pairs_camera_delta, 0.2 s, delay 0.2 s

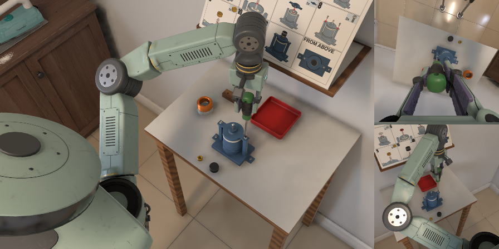R 163 -54 993, 10 59 80, -91 -28 32, 31. Base. Camera 1064, -10 -58 -81

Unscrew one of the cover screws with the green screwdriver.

position x=+0 y=+1 z=+1 rotation rx=-5.3 ry=-31.4 rz=-44.3 grip=-30 | base forward=+0 left=+0 turn_left=+0.0
